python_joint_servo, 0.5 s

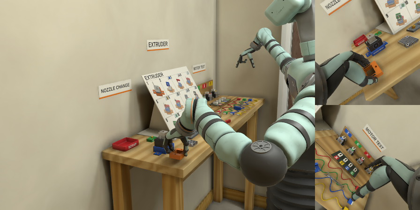R joints -8 85 73 55 115 -120 9, 293 -761 234, 0 0 -100, 97 -23 0, 61, tips 13 -11 103, 13 89 104, 5 37 63. L joints 48 64 -33 122 80 -77 72, 502 167 34, -9 -27 -96, -97 26 1, 35, tips 14 -15 104, 19 -63 105, 4 -63 105. Torso joints 164. Base. Camera 295 1051 404, 29 -93 -22, -96 -29 -4
right.servo_j([-0.135, 1.486, 1.269, 0.967, 2.005, -2.095, 0.159])
right.gripper.move(0.061)
right.move_thumb(0.013, -0.011, 0.103)
right.move_index(0.013, 0.089, 0.104)
right.move_middle(0.005, 0.037, 0.063)
left.servo_j([0.833, 1.123, -0.578, 2.134, 1.401, -1.339, 1.262])
left.gripper.move(0.035)
left.move_thumb(0.014, -0.015, 0.104)
left.move_index(0.019, -0.063, 0.105)
left.move_middle(0.004, -0.063, 0.105)
torso.move(0.164)
base.move(0.000, 0.000, 0.000)

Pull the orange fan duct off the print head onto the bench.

right.servo_j([-0.135, 1.486, 1.269, 0.970, 2.005, -2.095, 0.161])
right.move_thumb(0.013, -0.010, 0.103)
right.move_index(0.014, 0.089, 0.104)
right.move_middle(0.005, 0.037, 0.062)
left.servo_j([0.794, 1.096, -0.594, 2.114, 1.338, -1.304, 1.235])
left.gripper.move(0.021)
left.move_thumb(0.020, -0.061, 0.080)
left.move_index(0.017, -0.031, 0.092)
left.move_middle(0.004, -0.045, 0.099)
